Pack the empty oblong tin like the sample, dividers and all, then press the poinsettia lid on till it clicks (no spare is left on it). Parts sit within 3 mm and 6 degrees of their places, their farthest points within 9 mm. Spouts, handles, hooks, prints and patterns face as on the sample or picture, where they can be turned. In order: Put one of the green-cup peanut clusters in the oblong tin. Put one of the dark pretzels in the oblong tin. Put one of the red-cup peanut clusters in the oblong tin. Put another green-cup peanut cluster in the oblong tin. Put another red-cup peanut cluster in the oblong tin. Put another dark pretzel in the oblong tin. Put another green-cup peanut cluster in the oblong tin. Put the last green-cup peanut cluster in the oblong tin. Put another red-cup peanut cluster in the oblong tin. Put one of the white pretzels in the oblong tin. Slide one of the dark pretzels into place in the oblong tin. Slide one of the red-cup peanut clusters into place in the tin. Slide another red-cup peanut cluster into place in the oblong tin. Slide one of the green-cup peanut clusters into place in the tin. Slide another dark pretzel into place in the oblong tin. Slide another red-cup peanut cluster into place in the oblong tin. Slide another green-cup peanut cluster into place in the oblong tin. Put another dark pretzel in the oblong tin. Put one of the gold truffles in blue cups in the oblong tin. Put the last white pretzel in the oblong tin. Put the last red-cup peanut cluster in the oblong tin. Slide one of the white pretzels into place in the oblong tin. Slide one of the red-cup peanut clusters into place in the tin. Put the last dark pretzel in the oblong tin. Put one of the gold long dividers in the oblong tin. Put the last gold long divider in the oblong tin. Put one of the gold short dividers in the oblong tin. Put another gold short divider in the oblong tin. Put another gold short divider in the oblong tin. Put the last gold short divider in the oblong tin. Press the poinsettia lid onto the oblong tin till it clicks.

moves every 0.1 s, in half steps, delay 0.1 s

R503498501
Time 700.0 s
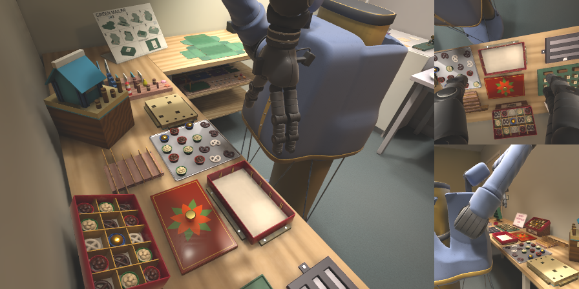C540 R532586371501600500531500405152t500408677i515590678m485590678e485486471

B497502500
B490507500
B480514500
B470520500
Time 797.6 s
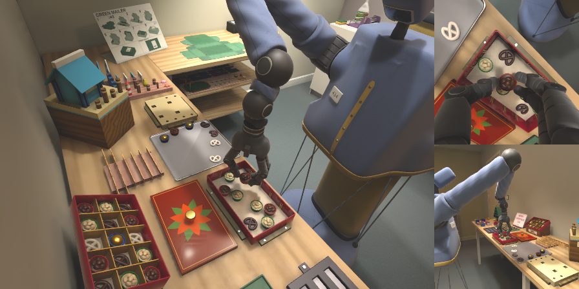C540 R530652389501600500593499464031t500472676i515526678m485525678e509515484

R506518498
R503532498
R502540499
R502540499
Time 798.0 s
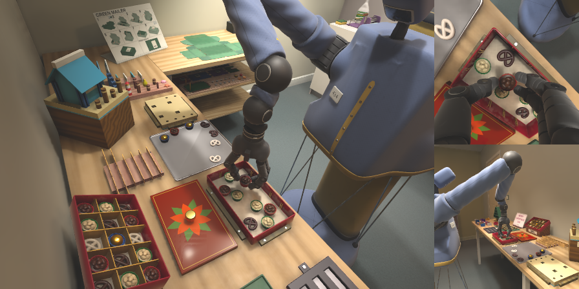C540 R531657389501600500593499464031t500472676i515526678m485525678e507518482

R502530499e492518488
R503516498
R504504500
R503500501
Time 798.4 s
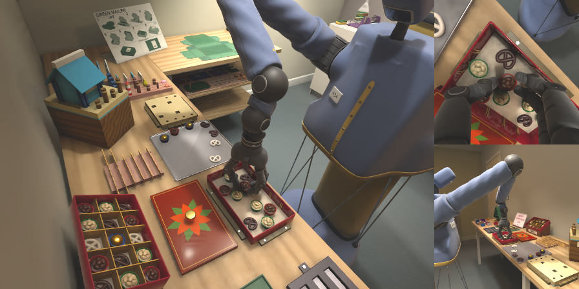C540 R531663389501600500593499464031t500472676i515526678m485525678e506521480

hold
hold
Rt500505499i500496499m500496499
Rt500502500i500499500m500499500
Rt500499500i500501500m500501500
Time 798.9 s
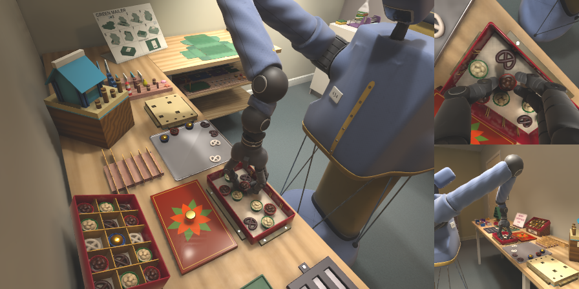C540 R531663389501600500593499464031t500472676i515526678m485525678e506522480

Rt500498500i500502500m500502500
Rt500497500i500503500m500503500
hold
Rt500499500i500502500m500502500
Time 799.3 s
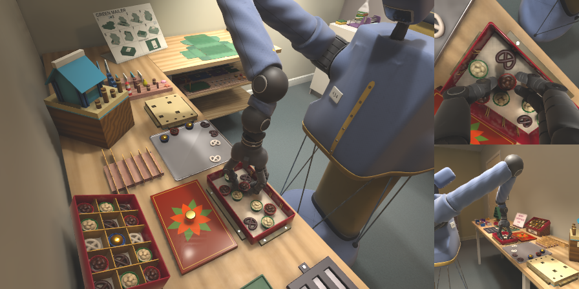C540 R531663389501600500593499464036t500469677i515528678m485528678e506522480

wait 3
R502494499
R502476499
R503456501
R504440502
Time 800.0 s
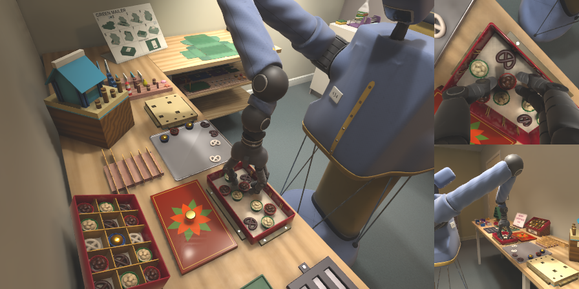C540 R530662389501600500593499464038t500469677i515530679m485529678e506521481

R500436507500498500500
R489454531500492500500e510472546
R477478557500486500500e503480567
R466496588500480500500e495492591
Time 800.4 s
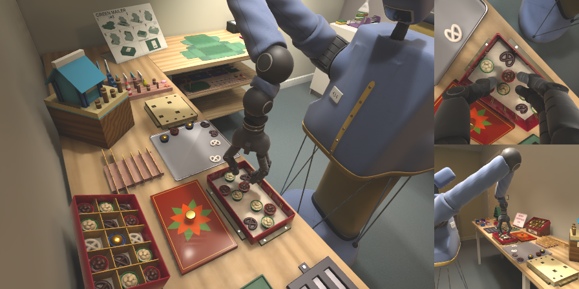C540 R530650392500600500594500466038t500469677i515530679m485529678e509514487

R457502606500476500500e491500608
R453502616500474500500e495502618
R453504616502474499500e499504617
R453504616503474501500e504506617
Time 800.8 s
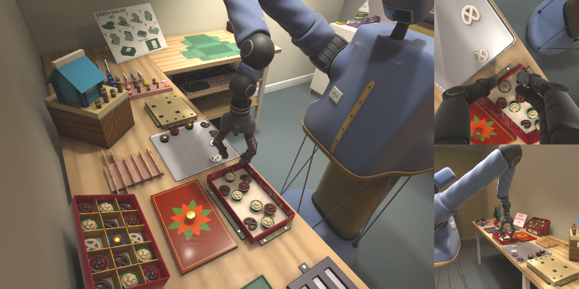C540 R522650410501600499598499480038t500469677i515530679m485529678e508513510

R455502615503474501500e508510616
R456502609501474502500e512512611
R461502599501476502500e515512597
R473502569503484501500e512508566
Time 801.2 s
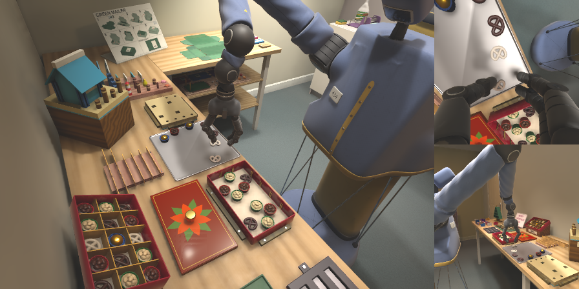C540 R512652437501600499600499501038t500469677i515530678m485529678e510514534

R486500537503492501500
R495498510
hold
R502498499
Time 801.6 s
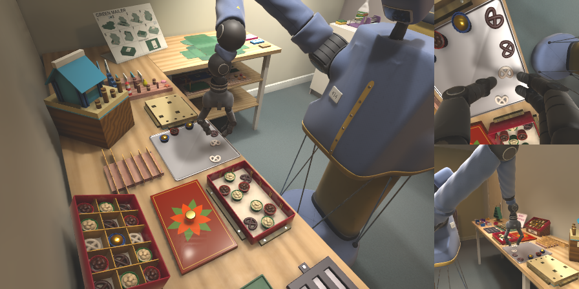C540 R508652447501600499600499509038t500469677i515530678m485529678e512515544

hold
hold
hold
hold
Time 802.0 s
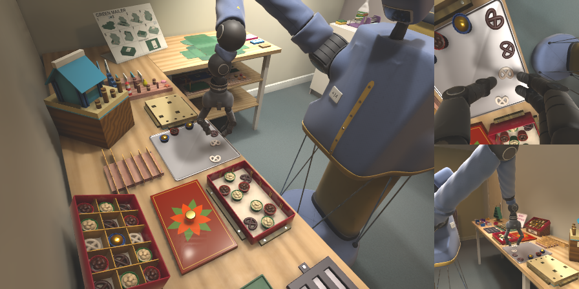C540 R507652447501600500600499509038t500469677i515530678m485529678e512515544

R503500498t500502499i500498499m500498499
R503504501t500508497i500493498m500494498
R503516501500498500500t500502499i500498499m500498499
R503528501t500508498i500494499m500494499
R502540499t500500502i500500501m500499501e471544500
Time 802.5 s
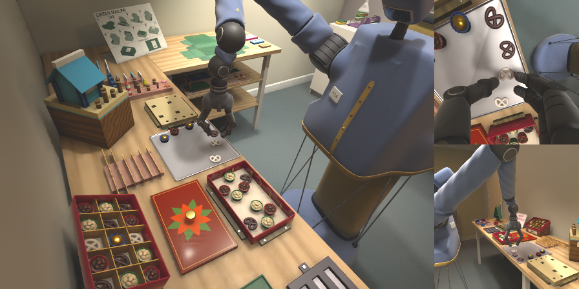C540 R508655447501600500600499510030t500473675i515526677m485526677e511516544

R502542499t500503500i500497500m500498500e463562505
R502532499t500497501i500502501m500502501e471550507
R502516499t500498501i500501501m500501501e486526504
hold
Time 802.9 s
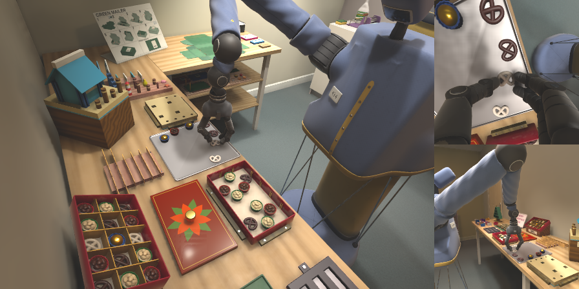C540 R507663447502600500600499510027t500475676i515524678m485525677e506525543

hold
R502498499
hold
hold
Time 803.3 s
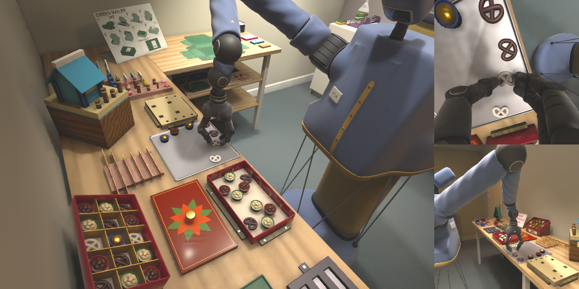C540 R508663447501600500600499510030t500473677i515525678m485525678e505526543

hold
Rt500506500i500494500m500495500
hold
Rt500506500i500494500m500494500
Rt500506500i500494500m500494500
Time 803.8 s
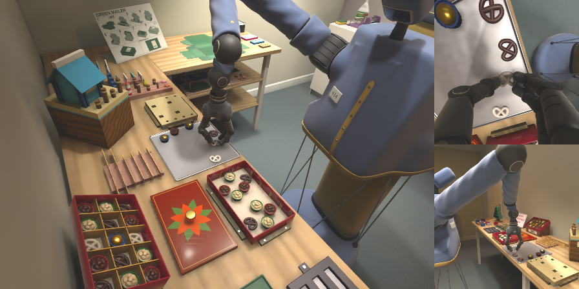C540 R507663447501600500600499510021t500478677i515521679m485521678e505526543

Rt500505500i500499500m500494500
Rt500501499i500498499m500499499
Rt500504498i500496498m500497498
Ri500495498
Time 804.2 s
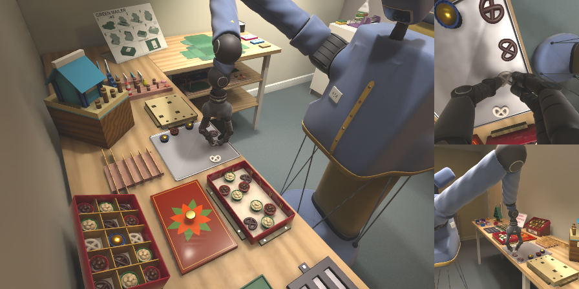C540 R507663447501600500600499510017t500480677i515519679m485519679e505526543

Rm500496499
R502496499
R502492499
R503484498
R503464498t500505498
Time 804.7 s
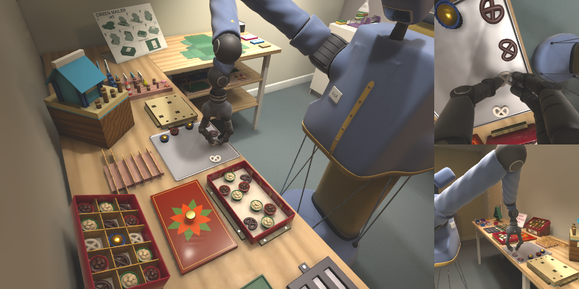C540 R507663447501600500600499510017t500480677i515519679m485519678e505526544

R503440498
R508436490501506502500
R515450476501514502500e514470484
R530472447502528499500e499478451
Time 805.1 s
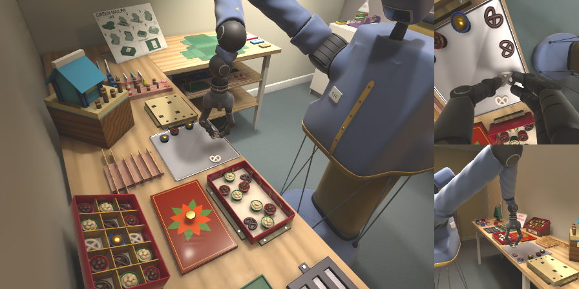C540 R508652446500600500600500507017t500480677i515519679m485519678e509521546

R547490418502546499500e485490417
R560502397500560500500e477500394
R566504388500564500500e477502384
R566502388498566501500e483506380
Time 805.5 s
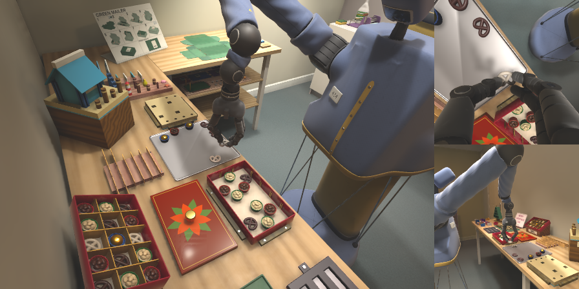C540 R518650429500600501596500473017t500480677i515519679m485519678e507517529

R568504387498568501500e487512380
R568504387498568501500e493514381
R566504388499568498500e495518382
R566504391499566498500e499520387
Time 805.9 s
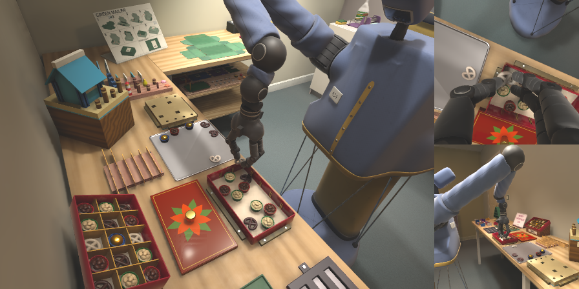C540 R531651405500600501572501431017t500480677i515519679m485519678e505518502

R562502396497562499500e503522394
R551502417497550499500e505520419
R533500448497532499500
R518500476498516501500
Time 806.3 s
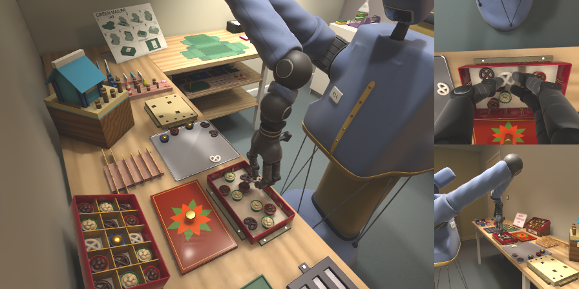C540 R542652386500600501540501408017t500480677i515519679m485519678e507521479

hold
hold
R502498499
hold
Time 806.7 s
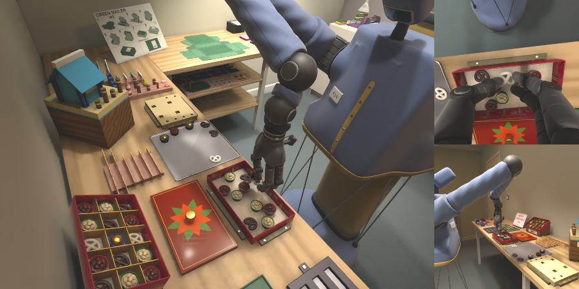C540 R543652384500600501536501407017t500480677i515519679m485519678e507521476

hold
R502498499
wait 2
R502498499500502500500
R503500498500506500500
R505506497500510500500
